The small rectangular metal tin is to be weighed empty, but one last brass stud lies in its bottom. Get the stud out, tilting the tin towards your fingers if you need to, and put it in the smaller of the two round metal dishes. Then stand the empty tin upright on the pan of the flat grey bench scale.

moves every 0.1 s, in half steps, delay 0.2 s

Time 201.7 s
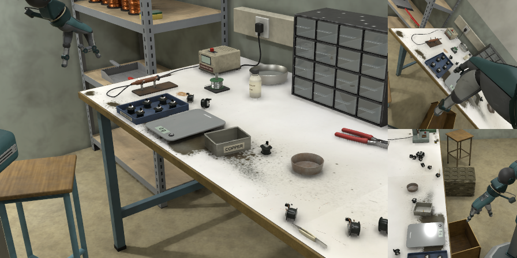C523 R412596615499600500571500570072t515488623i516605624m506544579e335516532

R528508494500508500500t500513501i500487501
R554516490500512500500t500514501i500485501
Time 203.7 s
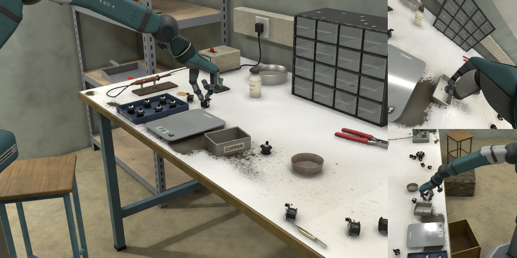C523 R504623595497600499596503528000t515535623i516556624m506544573e399534560

R549514488
R525506493501502497500
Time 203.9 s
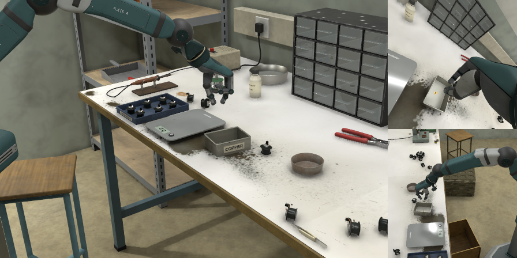C523 R513626593497600499596503526005t515533624i516561625m506544574e406541561

hold
hold
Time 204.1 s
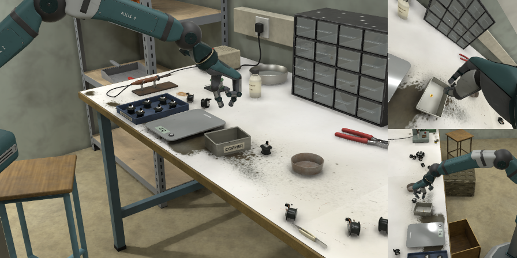C523 R518627592497600499597503525005t515532624i516561625m506544574e410545561

hold
R500506500
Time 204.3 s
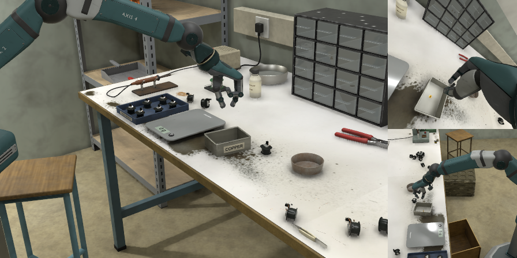C523 R518627592498600500597502525006t515532624i516561625m506544574e411546561

R500520500e500520500
R500536500e500538500
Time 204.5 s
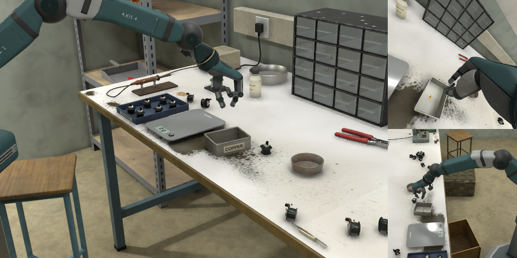C523 R518627592498600500597502525006t515532624i516561625m506544574e411546561

R500544500e500546500
R500542500e500544500
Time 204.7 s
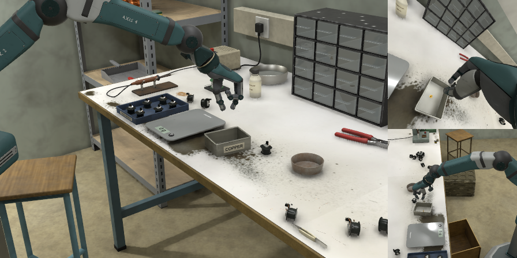C523 R518631592498600500597502525006t515532624i516561625m506544574e411547561

R500534500e500538500
R500518500e500522500
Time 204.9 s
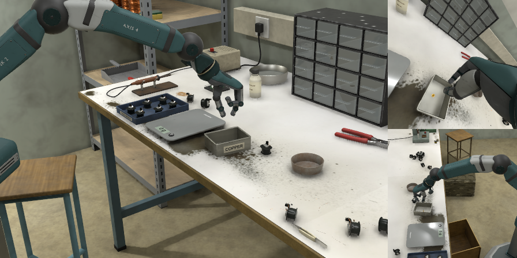C523 R518636592498600500597502525006t515532624i516561625m506544574e411552561

hold
hold
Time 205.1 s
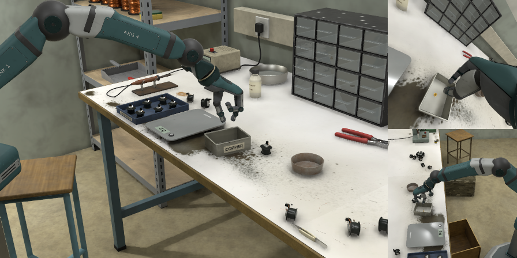C523 R518639592498600499597502525006t515532624i516561625m506544574e411557561

hold
hold
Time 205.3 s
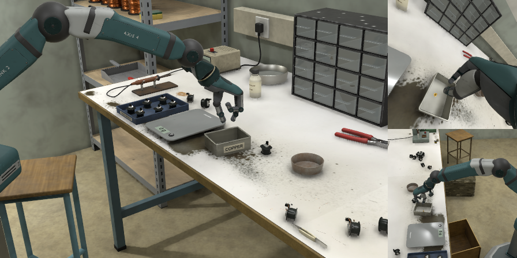C523 R518639592498600500597502525006t515532624i516561625m506544574e411557561

R496518495
R494538492
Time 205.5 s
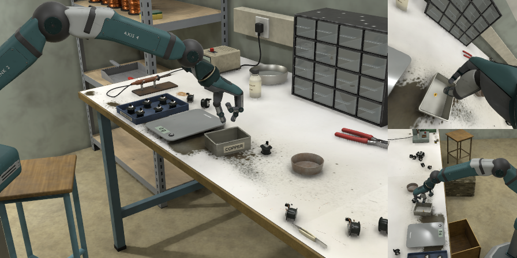C523 R518639592498600500597502525006t515532624i516561625m506544574e411557561

R494552492500502500500
R492560492
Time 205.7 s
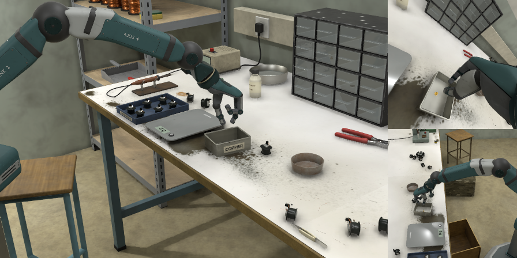C523 R518642592498600499597502525006t515532624i516561625m506544574e411557561

R496554495
R499544498
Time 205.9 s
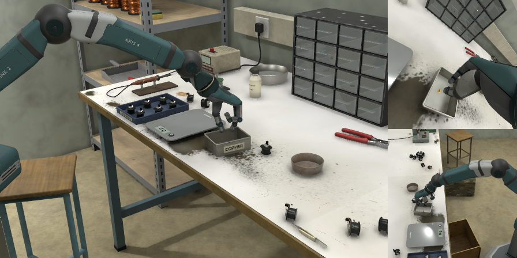C523 R517648591498600500597502524006t515532624i516561625m506544574e412559561

R500528500
R498516501
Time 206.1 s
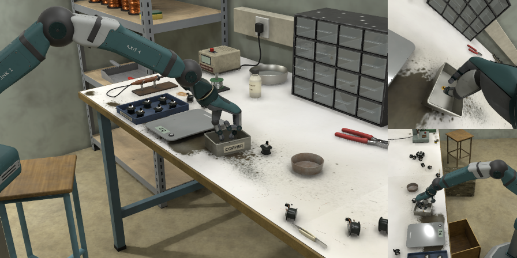C523 R517653590498600500597502524006t515532624i516561625m506544574e413560561

hold
R500502500
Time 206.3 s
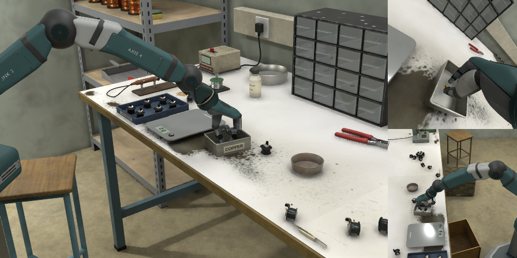C523 R517656590498600500597502524006t515532624i516561625m506544574e414562561

hold
hold
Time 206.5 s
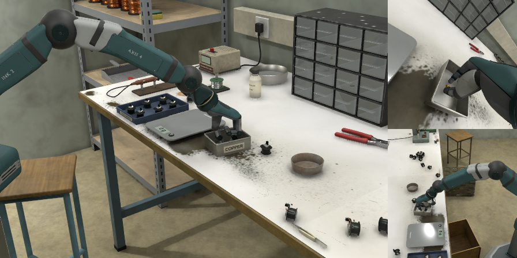C523 R517657590498600500597502524006t515532624i516561625m506544574e415562561

hold
R499502498
R501506497
R502508499
R500506500
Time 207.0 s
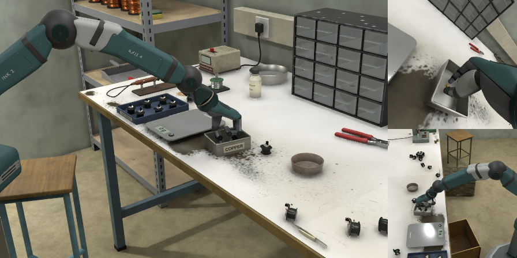C523 R517657590498600500597502524006t515532624i516561625m506544574e415562561

hold
hold
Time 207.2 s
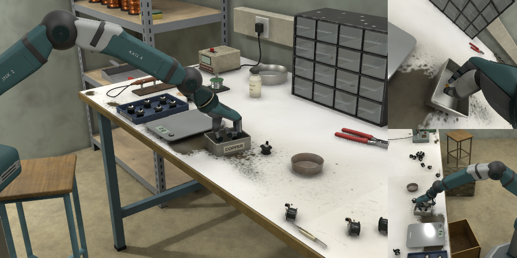C523 R517657590498600499597502524005t515532624i516561625m506544574e415563561

Rt500506500i500496500
hold
Ri501495500
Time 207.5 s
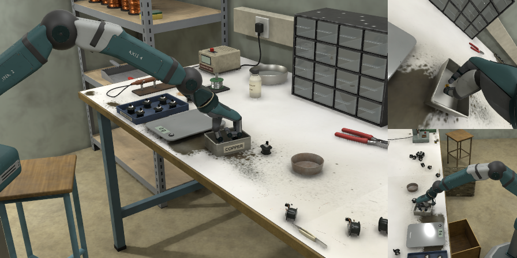C523 R517657590498600500597502524005t515532624i516561625m506544574e415563561

Rt500502499i501497499m500500499
Rt500502499i501497499m500500498
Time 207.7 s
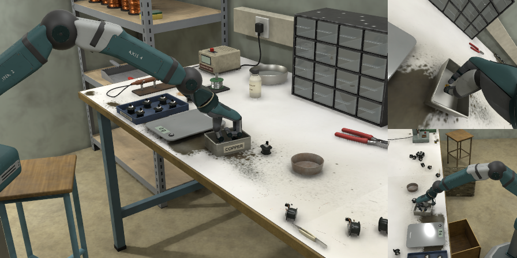C523 R517657590498600500597502524000t515536624i516559626m506544574e415563561

Rm500500497
Ri500498500
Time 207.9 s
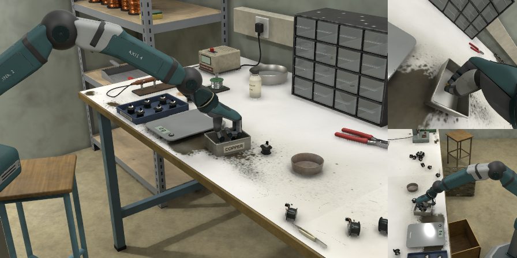C523 R517657590498600500597502524000t516538624i516557625m506544574e415563561

hold
Rm500500499
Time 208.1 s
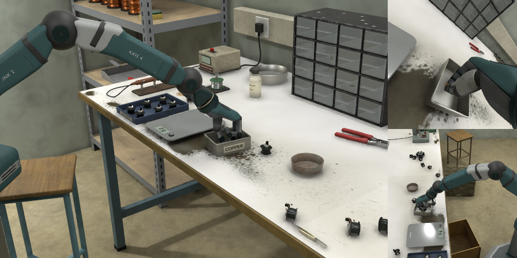C523 R517658590498600500597502524000t516538624i517557625m506544572e415563561

hold
R500498500
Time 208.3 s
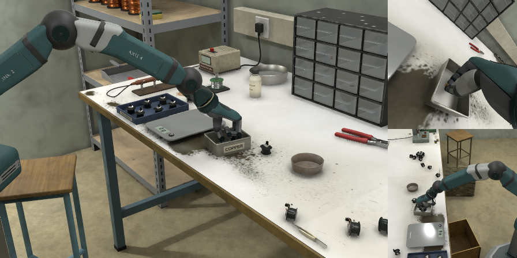C523 R517657590498600500597502524000t515538624i516556625m506544571e415563561

R500490500t500502500
R500478500
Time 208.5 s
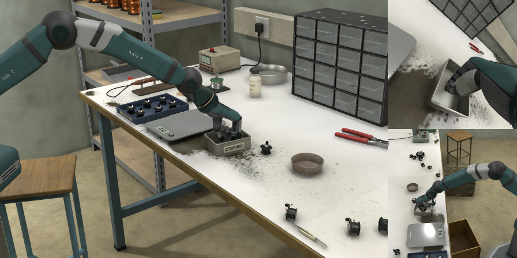C523 R517657590498600500597502524000t515538624i516556625m506544571e415563561

R500466500
R500456500i500498499
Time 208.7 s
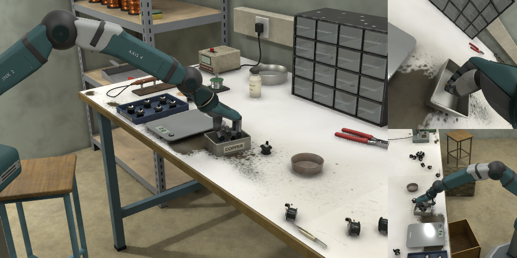C523 R517657590498600499597502524000t515538624i516556625m506544571e415562561

R500448500
R500454500
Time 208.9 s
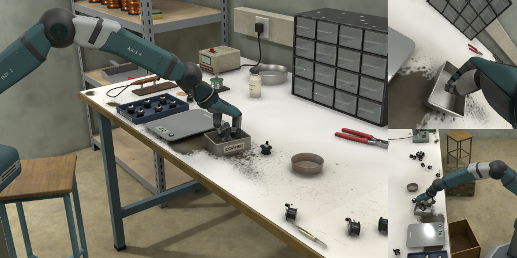C523 R517653590498600500597502524000t515538624i516556625m506544571e414561561

R498470501
R500484500
